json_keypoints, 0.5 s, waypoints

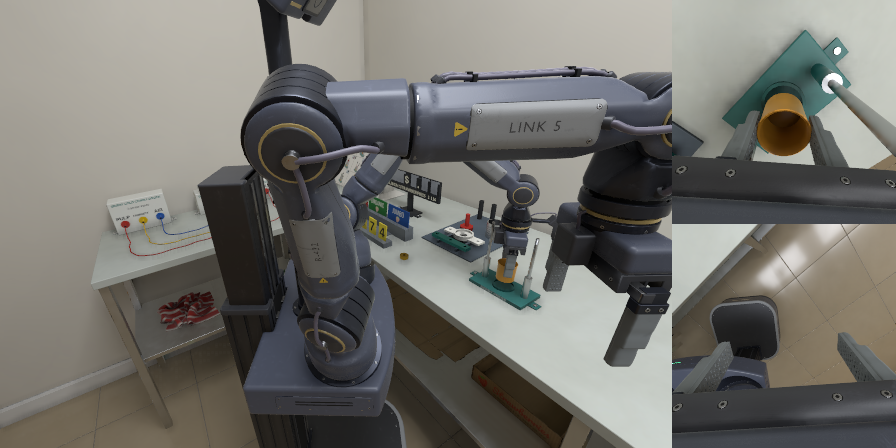R 365 -316 314, 0 0 -100, 0 -100 0, 110. L 502 134 76, 0 0 -100, -27 -96 0, 49. Base. Camera 110 -622 588, -8 90 -43, 100 6 -6
{"right": {"points": [364.8, -316.6, 434.0, 364.7, -251.4, 314.1, 364.6, -381.4, 313.9]}, "left": {"points": [502.6, 134.4, 195.7, 492.8, 101.2, 75.7, 511.8, 167.8, 75.7]}, "base": [0.0, 0.0, 0.000]}

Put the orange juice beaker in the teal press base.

{"right": {"points": [364.5, -316.6, 434.1, 364.4, -251.4, 314.2, 364.3, -381.4, 314.0]}, "left": {"points": [502.1, 134.9, 170.8, 493.1, 103.6, 50.8, 510.9, 166.3, 50.8]}, "base": [0.3, 0.0, -0.001]}
